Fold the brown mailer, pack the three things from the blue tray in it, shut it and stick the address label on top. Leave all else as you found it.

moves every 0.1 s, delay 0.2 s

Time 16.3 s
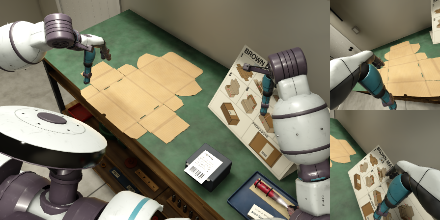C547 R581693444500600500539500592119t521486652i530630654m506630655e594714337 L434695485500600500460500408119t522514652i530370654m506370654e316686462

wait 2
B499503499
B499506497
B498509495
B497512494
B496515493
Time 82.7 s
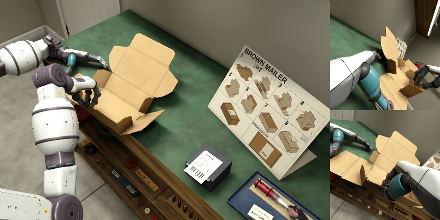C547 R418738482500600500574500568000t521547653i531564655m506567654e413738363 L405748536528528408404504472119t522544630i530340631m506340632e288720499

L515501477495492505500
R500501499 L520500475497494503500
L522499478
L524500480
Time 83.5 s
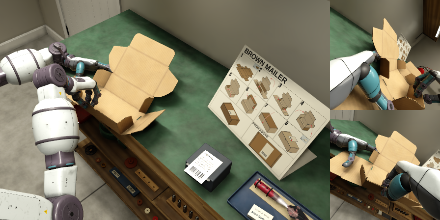C547 R418738481500600500574500568000t521547653i531564655m506567654e413738362 L419748521534524409407497464119t522543631i530342633m506341633e287726492

L491499489501500500500t500497504i500501500m500505504
L491498489502500500500t500498502i501501501m500499500
L491497489505500499500t500496501i500503502m500501500
L491498489510500499500t500491504i500509505m500503500
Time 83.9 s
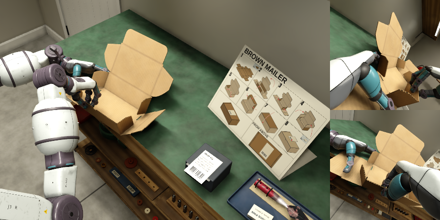C547 R418738481500600500574500568000t521547653i530564655m506567654e413738362 L415747516534526410407497464119t522536638i529347637m506349640e281728491

Rt504525490m500494497 L492497490511501499500t500487506i500512506m500505501
L495499494507501499500m500504501
Lt500493504i500508504m500503502
hold
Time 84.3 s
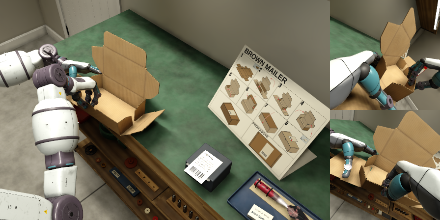C547 R418738481500600500574500568000t521547653i530564655m506567654e413738362 L411746512535537414407503464119t522526644i529353640m506352640e273728491

hold
L500500499
Li500504502m500502501
Lt500517490i501490494m500492496
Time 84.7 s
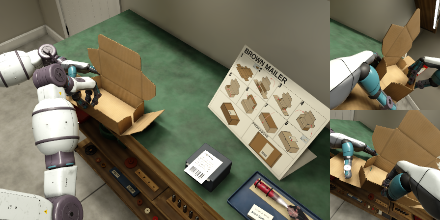C547 R418738481500600500574500568000t521547653i530564655m506567654e413738362 L411747512535537414407504464119t522520647i529356642m506354642e272728490

Lt500517490i501486492m500491495
Li502486491
Li501492495
L501501497500495500500t500501498i501497498
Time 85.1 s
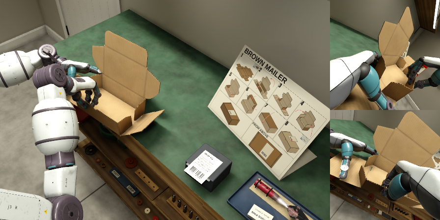C547 R418738481500600500574500568000t521547653i530564655m506568654e413738362 L411747512535537414407503464119t522536639i529345635m506347638e272728490

L502501490500486500500t500501498i501500500
L502501485501480500500i501502501
L503499484501478499500i500504502
L505499484500478499500i500505503
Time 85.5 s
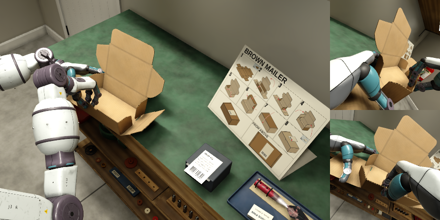C547 R418738481500600500574500568000t521547653i530564655m506568654e413738362 L413747510545538419412503452119t521538635i530340632m506346637e267730488

L507500485500479499500i500505503
L506499488500483499500t500498504i500502501m500502502e481500493
L503499493500491499500t500495505m500505504e490499497
Lt500495505m500505504e497500499
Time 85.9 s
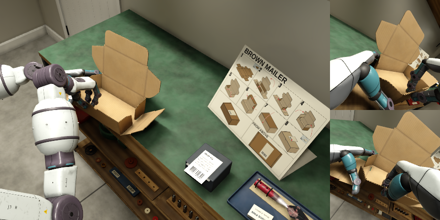C547 R418738481500600500574500568000t521547653i530564655m506568654e413738362 L416747505568538437431503428119t521538635i530344634m506346637e254732482

Rt505524491 Lt500500499m500505504
L500501499t500502497m500504504
Lm500504504
Lt500499501m500500499
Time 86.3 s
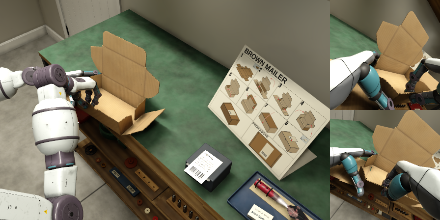C547 R418738481500600500574500568000t521547653i530564655m506568654e413738362 L416747504571537440435503424119t521536638i530343633m506351642e252732481

Lt500493505i500505503m500502499
Lt500488508i499508505m500504500
Lt500488507i499510505m500505501
Lt500492505i500506504m500505502
Lt500498501i500501500m500503501
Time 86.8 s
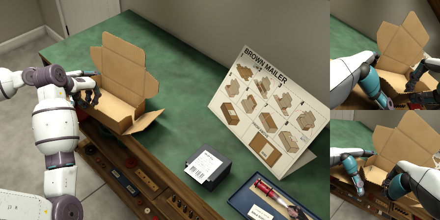C547 R418738481500600500574500568000t521547653i530564655m506568654e413738362 L416747504571537440435503424119t521533640i530346635m506352642e251732481

Lt500503498i501496498m500502501
Lt500504498i501498499m500503501
Rt506524490 Lt500498501i500503503m500503502
Lt500495503i500506505m500504503
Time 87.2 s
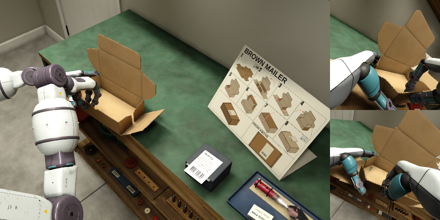C547 R418738481500600500574500568000t521547653i530564655m506568654e413738362 L416747504571537440435504424119t521528643i530349637m506354643e251732481

Lm500505503
Lt500495502i500505503
Lt500496502m500504502
R500500500 L500500500500500500500t500495502i500504502m500505502
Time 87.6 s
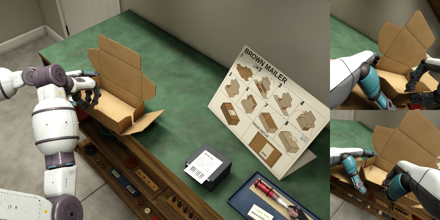C547 R418738481500600500574500568000t521547653i530564655m506568654e413738362 L416747504571537441435504424119t521526644i530351639m506356645e251732481

Lt500495502i500505503m500506502
Lt500494502i500505503m500507502
Lt500492502i500505503m500507502
Lt500492503i500505503m500507503
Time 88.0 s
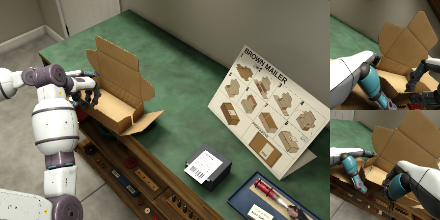C547 R418738481500600500574500568000t521548653i530564655m506568654e413738362 L416747504572537441435504424119t522523646i530354641m506357646e251732481

Lt500491503i500505503m500507503
R501501500t505522492i498485494 Lt500491503m500508503
R501502500t505521492i499486494 L501501499t500490503i500505502
L502502499500501501500m500509502
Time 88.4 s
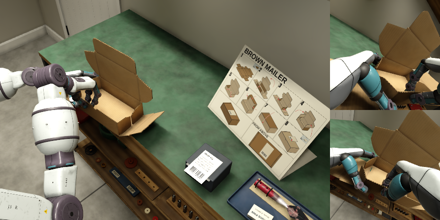C547 R418738481500600500574500568000t522548653i530564655m506568654e413738362 L416746504572537441435504424119t521520647i530357643m506359648e251732481

Rt505520493 Li500505503
R501502501i498487495 Lt500489503
Rt505519493m501495497
Ri498488495
R500503503499501500500 L501502501499502501500
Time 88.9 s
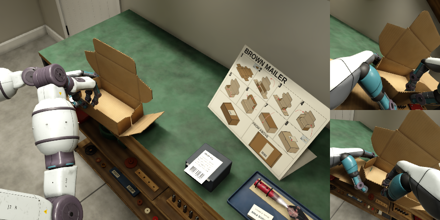C547 R418738481500600500574500568000t522547653i531564655m506567654e413738362 L416747504572538441435504424119t522519647i530357644m506360648e252732481

R498502507499503500500m500495498e503496507 L502502505499504501500
R497502511500505500500e505493511 L502502510499505501500
R497502513500505500500e505493512 L502502512499506501500
R496502513500505500500e502494513 L501502512499506501500
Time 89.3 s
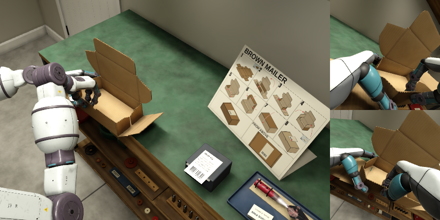C547 R418738483500600500576500565000t521547653i530564655m506567653e414737364 L417747505570538439433504426119t522519647i530357644m506360648e252731482

R496502513500505500500e498496514 L501501512500506501500e510496509
R497502511500504500500t503511497i499493498m500497499 L501501510500505501500e508496508
Rt500501500i500499500m500499500 Lt499488504m499509503e504498504
Rt500499500i500501500m500501500
